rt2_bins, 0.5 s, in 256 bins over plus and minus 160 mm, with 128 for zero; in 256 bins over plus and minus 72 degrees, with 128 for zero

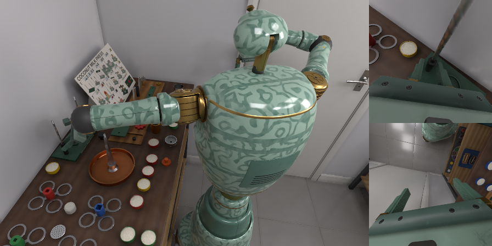R 404 -198 283, 0 0 -100, 0 100 0, 110. L 314 716 72, -2 76 -65, 100 4 1, 31. Base. Camera -535 432 892, 71 -23 -67, -28 -96 4

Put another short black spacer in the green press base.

0 128 128 128 128 128 128 0 128 129 213 128 128 128 184 128 128 128
